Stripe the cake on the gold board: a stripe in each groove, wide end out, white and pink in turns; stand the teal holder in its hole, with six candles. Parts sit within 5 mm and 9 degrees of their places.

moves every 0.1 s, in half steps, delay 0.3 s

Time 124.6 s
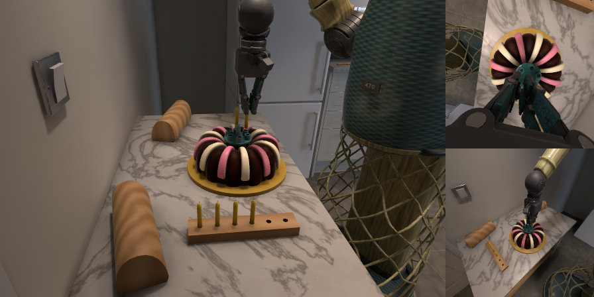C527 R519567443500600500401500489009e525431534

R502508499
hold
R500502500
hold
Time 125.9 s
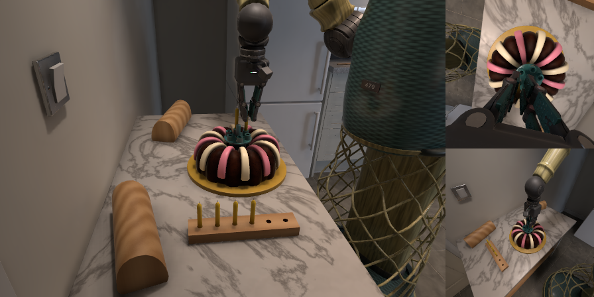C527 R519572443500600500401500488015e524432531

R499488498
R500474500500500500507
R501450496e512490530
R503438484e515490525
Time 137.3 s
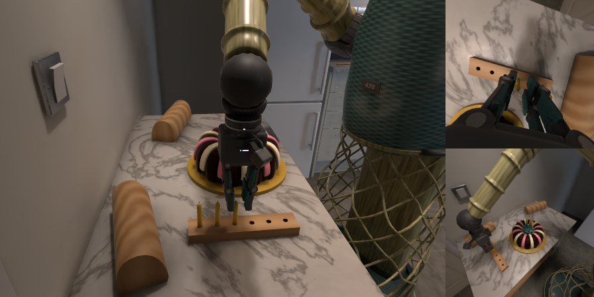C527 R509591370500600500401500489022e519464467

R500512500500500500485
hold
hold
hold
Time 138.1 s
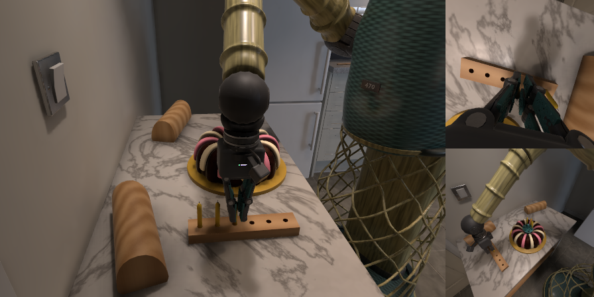C527 R509596370500600500401500489009e518466465

R503424509e506462532
R504406526e510444547
R509402546e511436564
R513414570e510434579
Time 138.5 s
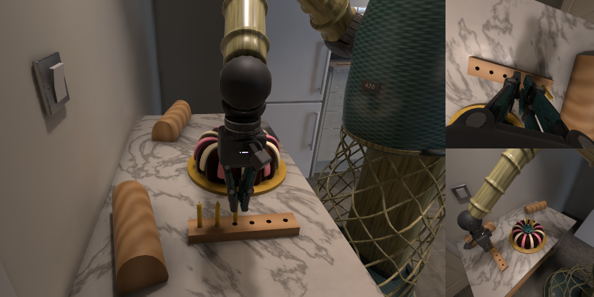C527 R509585371500600500401500489009e519460470

R516434592e509438590
R517458606e507444595
R517476614502500499500e505454595
R520490616e504460594
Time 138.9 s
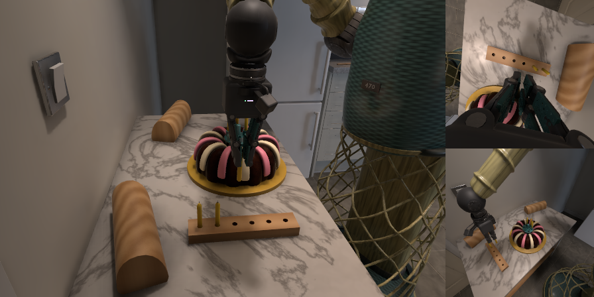C527 R511566385500600499401500489009e522445487

R520498618e506466593
R519502618e508472592
R520504616e509476590
R518506604e508482580
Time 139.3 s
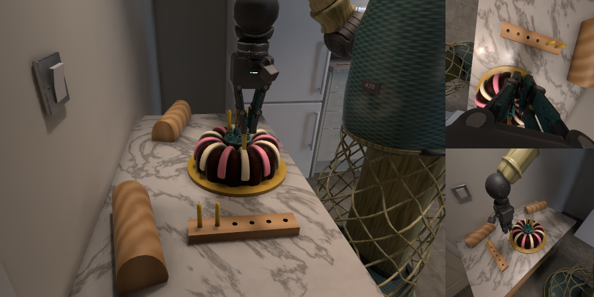C527 R516563410499600499401499488009e523435508

R514510586e507488565
R510514556e503496539
R505516528
R501510510
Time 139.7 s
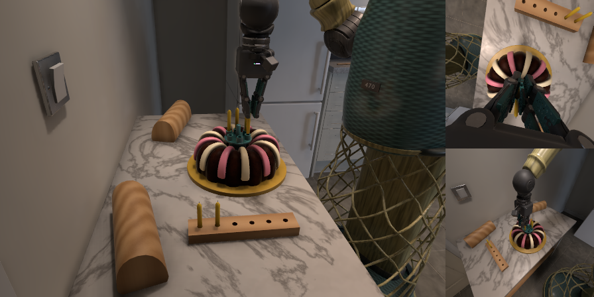C527 R520564432500600499401500488009e526431526

R501504502
hold
hold
R498504501
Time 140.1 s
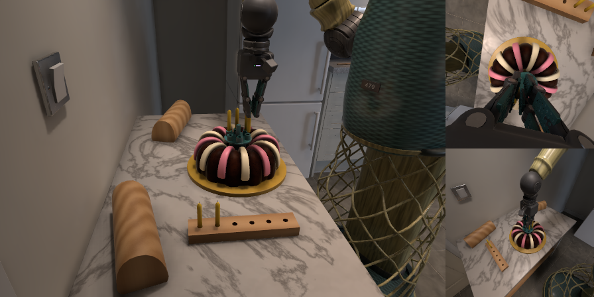C527 R520566436500600500401500488009e525431528

R498510501
R498510501
R500510500
R502508499
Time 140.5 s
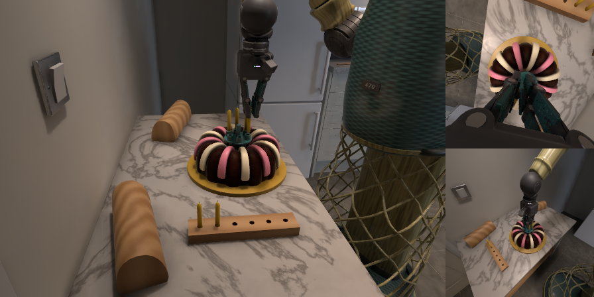C527 R520567436500600500401500488009e525431528

R502508499
hold
hold
hold
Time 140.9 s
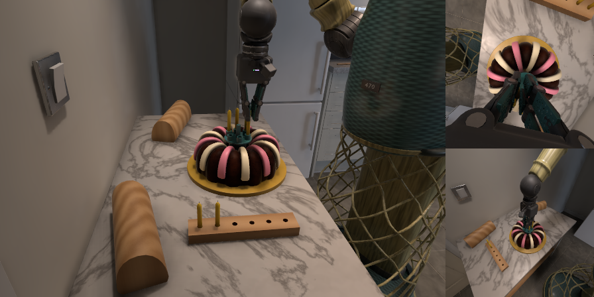C527 R520569436500600500401500488009e525432526

R500506500
R500512500
R502512499
R502506499500500500506
R500502500
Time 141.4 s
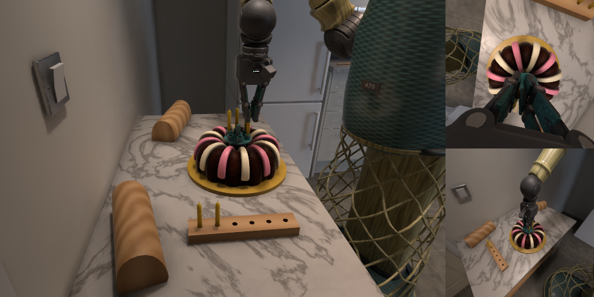C527 R520570436500600500401500488009e524432525

hold
hold
R501498497
R502488499
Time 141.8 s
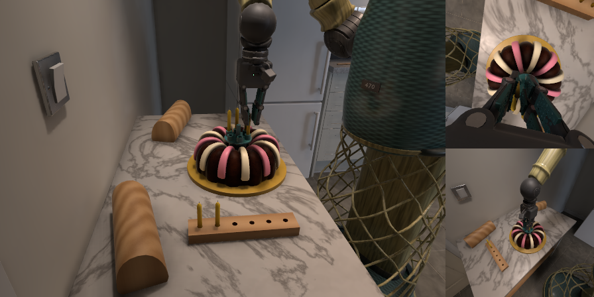C527 R520572436500600500401500489015e524433525

R500472500500500500507
R499448498e512488530
R498432488e514488529
R487442449e504496488
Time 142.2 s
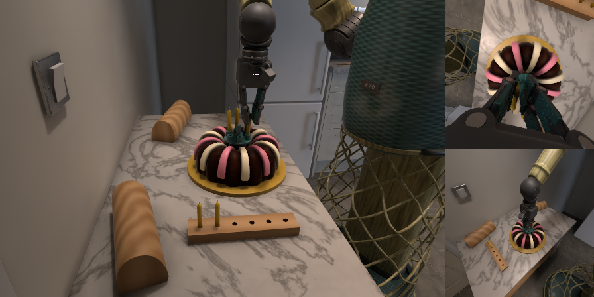C527 R520570436500600500401500488016e525432526

R473466408e492512439
R466488385e483522413
R468496384e483528406
R469496388e486530408
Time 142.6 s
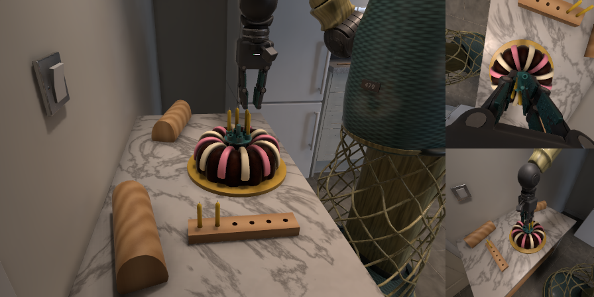C527 R518557429500600500401500488022e526431524

R469500388e488536407
R468510386e487540405
R467522389e487546405
R469538394e487556405
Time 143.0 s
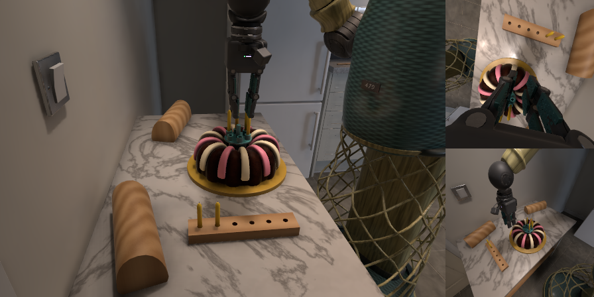C527 R511556407501600501401501488022e523436509

R472556404e488564409
R476578422e487566418
R482594439e487566429
R489596461e488560445
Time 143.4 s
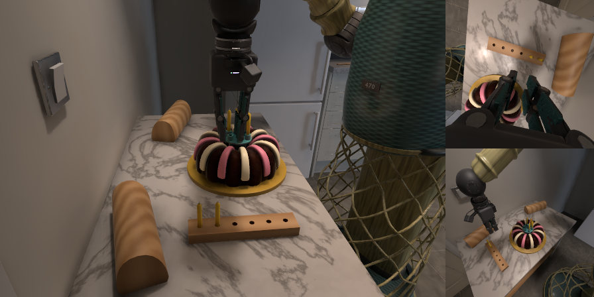C527 R503562381501600501401501489022e519450483

R494584481e490548463
R498560494e491532480
R500538500
R500518500
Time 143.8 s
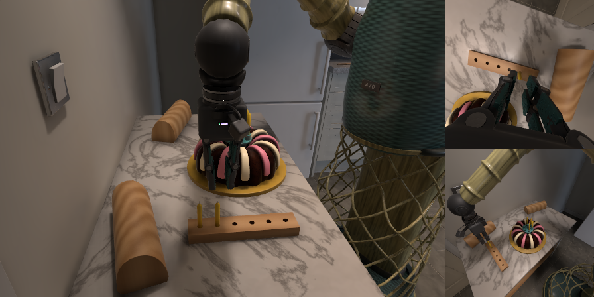C527 R500579370501600501401501489022e517461472

hold
hold
hold
R502514499
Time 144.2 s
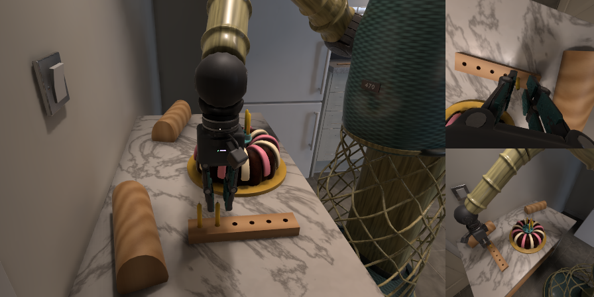C527 R499589369500600500401500489022e516466469

R502528499
R502532499
R502526499
R500518500
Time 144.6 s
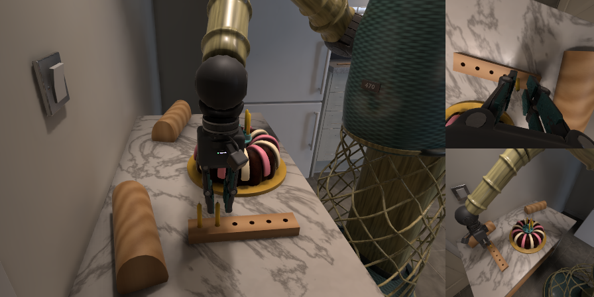C527 R499591369500600500401500489022e516467467

R500510500500500500486
R500504500
hold
hold
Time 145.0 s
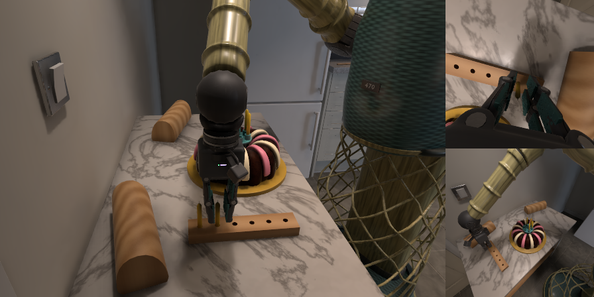C527 R499596369500600500401500489021e515470466

R500498500
R500488500500500500497
R500472500
R501446504
R503424508e506460532
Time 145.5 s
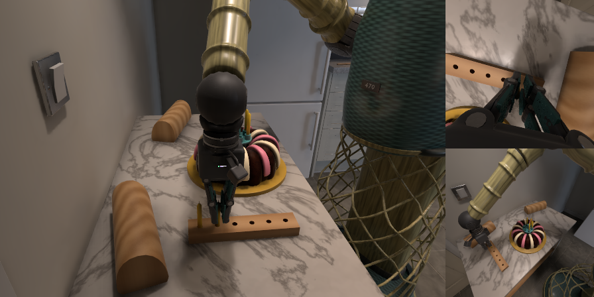C527 R499596369500600500401500489009e515469466

R504406524e507446546
R506402544e510436562
R508414569e508432580
R512434591e505436591
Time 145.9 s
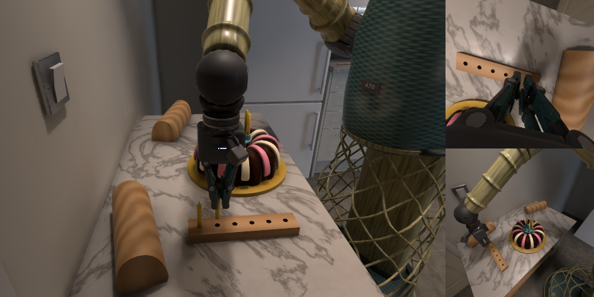C527 R500582370500600500401500489009e517460473

R510454604e503444596
R512474612e503454598
R514490616e503460598
R514498618e503466596
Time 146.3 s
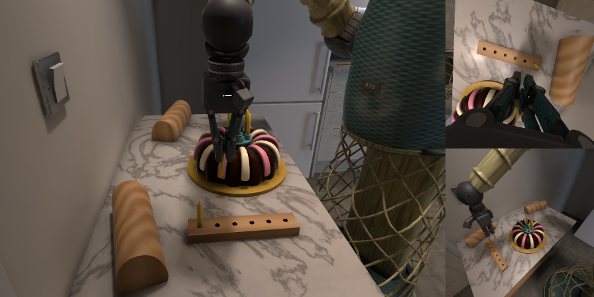C527 R502565386500600499401500488009e519446492

R512502618e505472595
R514504616e507478595
R512506604e507482584
R510508585e506488568
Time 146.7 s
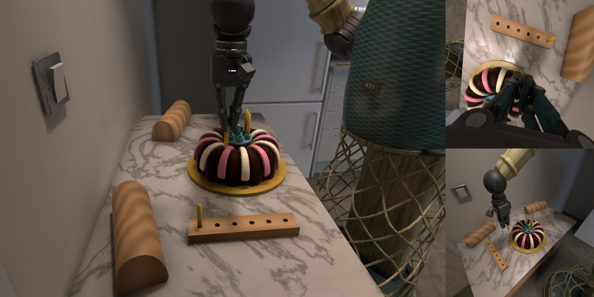C527 R505563412500600499401500488008e520438514

R506514557e501496542
R503516528e499502515
R501510508e498502501
Re499500498
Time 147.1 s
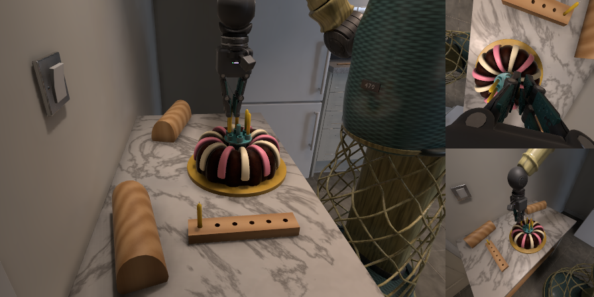C527 R507564433500600499401500488008e521435529

hold
hold
R502506499
R502514499
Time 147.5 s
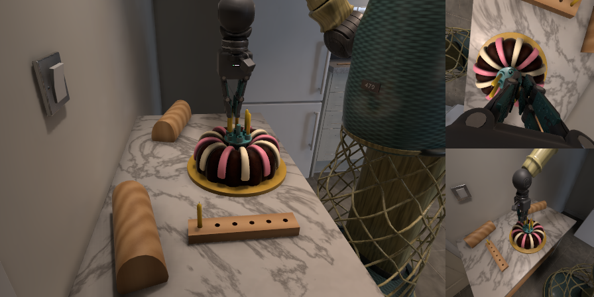C527 R507566435500600500401500488008e521435529

R502514499
R502510499
R502508499
R500508500
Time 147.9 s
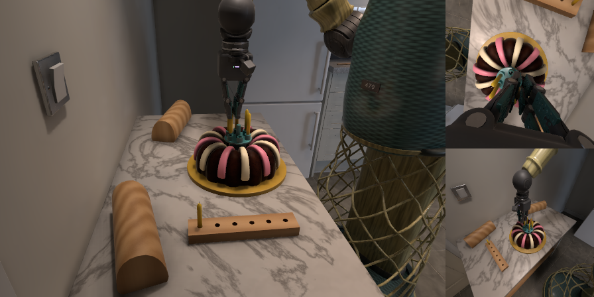C527 R508568435500600500401500488008e521436528

hold
hold
hold
hold
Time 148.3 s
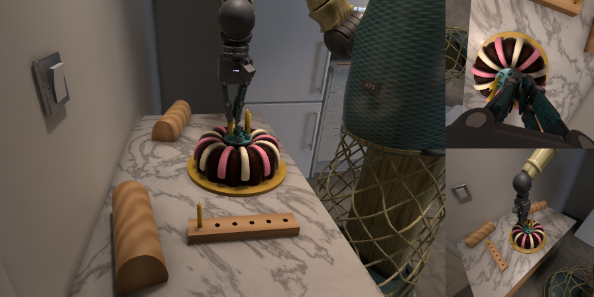C527 R508570435500600500401500488008e520436527

hold
R502506499
R502512499
R500512500
R500508500500500500506
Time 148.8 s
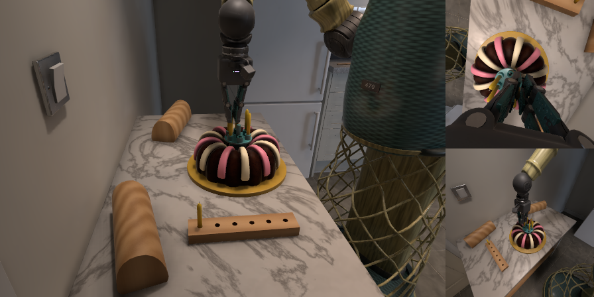C527 R508570435500600500401500488008e520436527

Re496504501
hold
hold
R499498498
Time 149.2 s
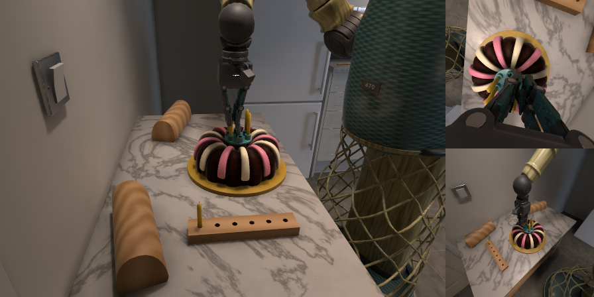C527 R508572435500600500401500488015e519437526

R499488498
R502472499501500502507
R502448499
R501432489500500500500e515486525
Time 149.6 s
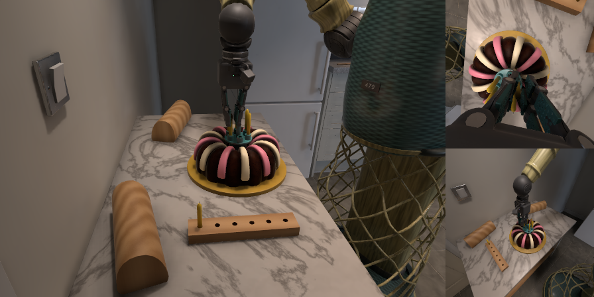C527 R508572435500600500401500488015e519437526

R488442451e502498487
R476468409e492512437
R470488386e487522410
R471494383e485526406
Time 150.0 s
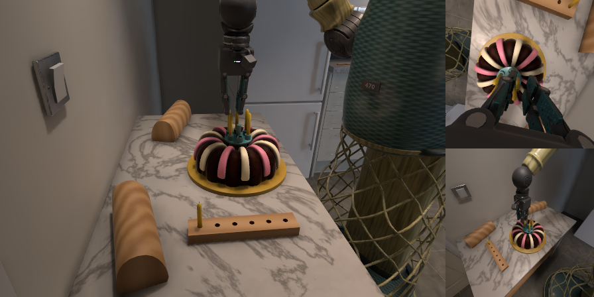C527 R508560433500600500401500488022e522434528

R473496389e487530405
R473500389e490536406
R471510387
R471522387
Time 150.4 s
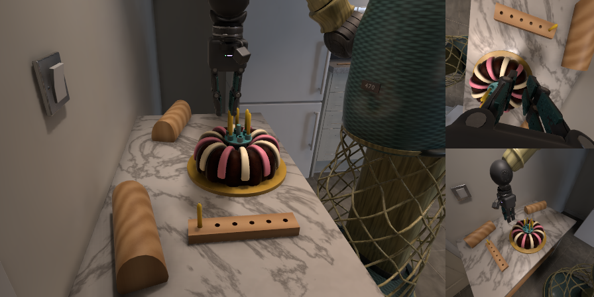C527 R501556409500600501401500488022e519439508

R474538393
R476556403
R480578422e484570421
R484594440e483572436
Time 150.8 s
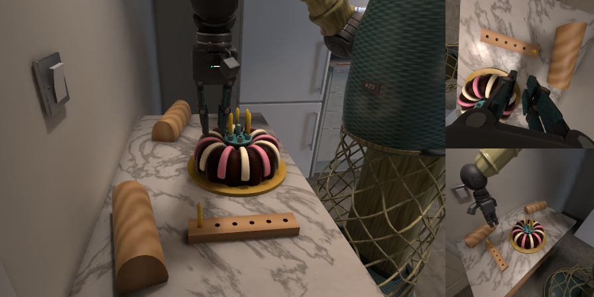C527 R494559385501600501401501488022e518450486

R490594463
R496582482
R498560494
R499536498
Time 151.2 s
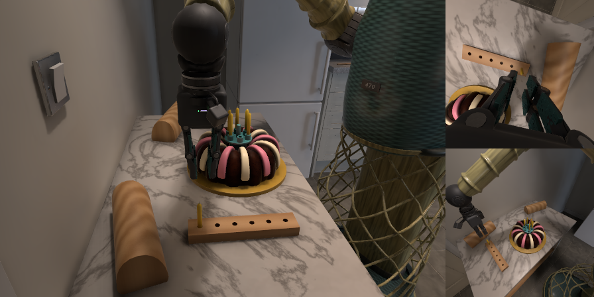C527 R490577369501600501401501489022e515465471

R500516500
hold
hold
R500500500
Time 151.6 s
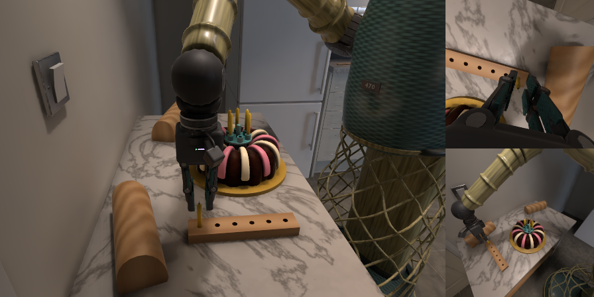C527 R490588367500600500401500489022e514470468

R500504500
R500514500
R500524500
R499528498
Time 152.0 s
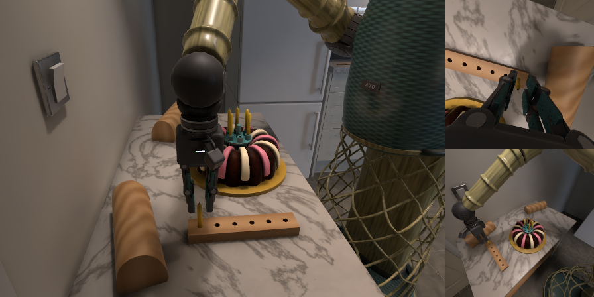C527 R490589368500600500401500489022e514470468

R501528497
R502520499
R501510502500500500486
hold
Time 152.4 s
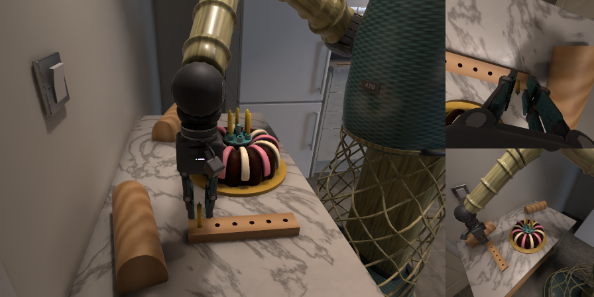C527 R490594367500600500401500489022e513473466

R500500500
Re493506504
R502498499
R500486500
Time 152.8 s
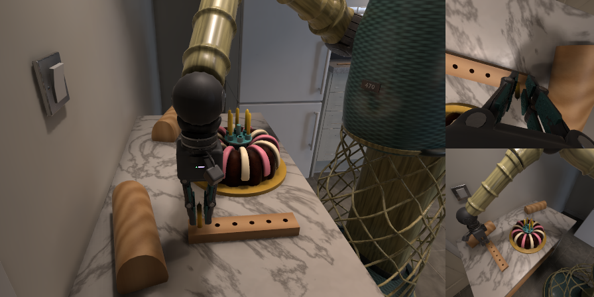C527 R490596368500600500401500489009e513473466

R501468502
R503438503
R505412509
R510396524
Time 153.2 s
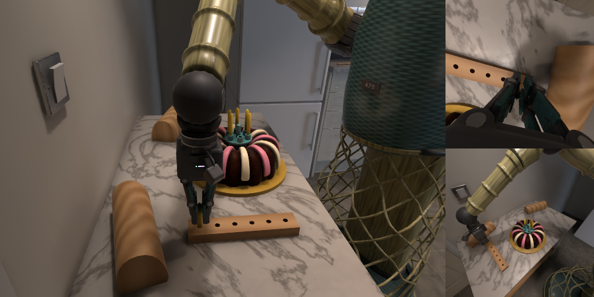C527 R490594368500600500401500489009e513472467

R517392545e513430563
R525408570
R531428593
R538452606
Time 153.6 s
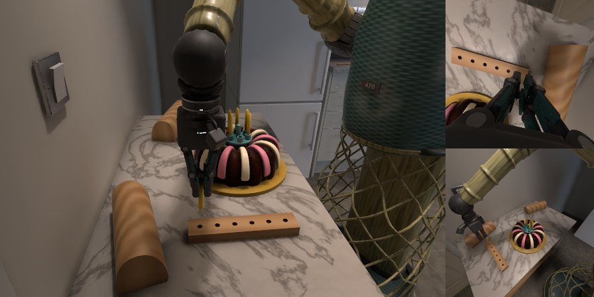C527 R491574371499600500401499489009e516458477

R544472614e510442600
R544490618e508452601
R543498621e512458597
R545502620e515464594
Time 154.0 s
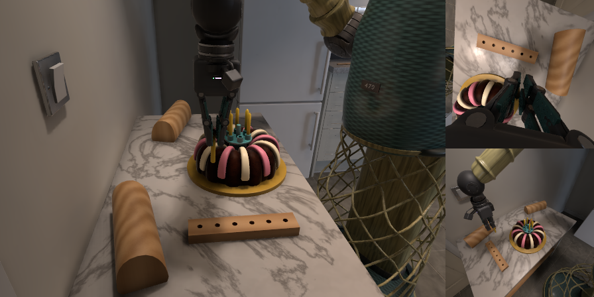C527 R499560392499600499401499488009e520443498

R543506616e516468592
R539516603e513478576
R530524583e508488556
R518530547e499498523
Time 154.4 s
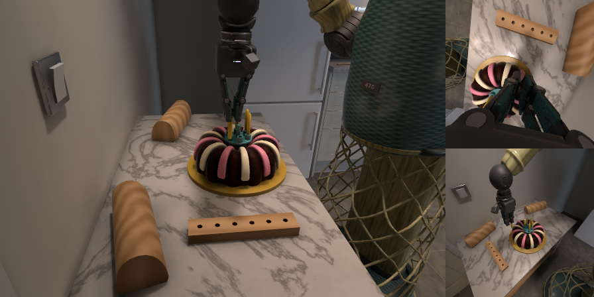C527 R509559417499600499401499488009e523434519

R507532515
R500522500
hold
hold
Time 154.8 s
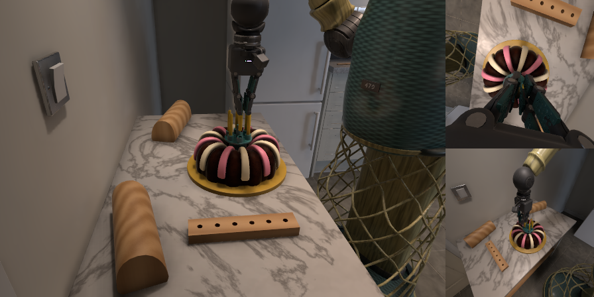C527 R514564432500600499401500488009e524433525

hold
R501504497
R503508497
R504510499
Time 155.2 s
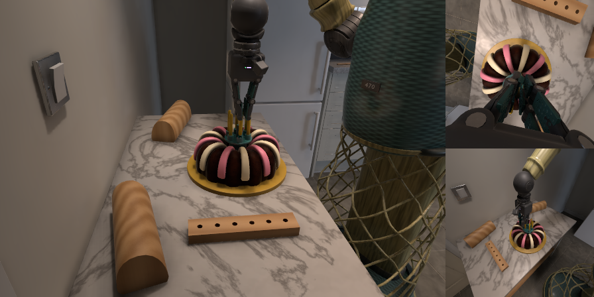C527 R514566432500600500401500488009e523433525

R502508499
R500508500
R500508500
hold
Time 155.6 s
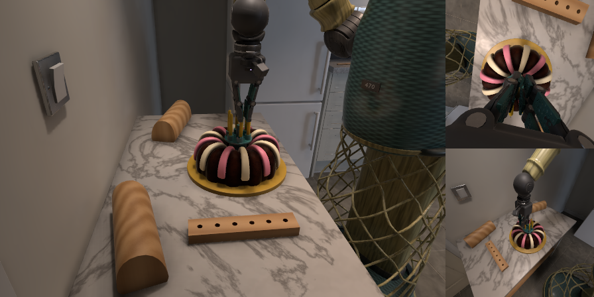C527 R515568432500600500401500488009e523433523

hold
hold
hold
hold
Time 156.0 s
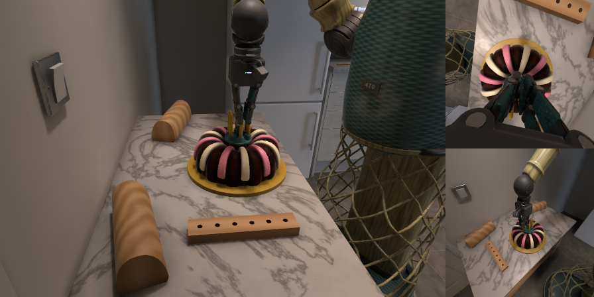C527 R515569432500600500401500488009e523434523

hold
hold
R500508500
R500512500
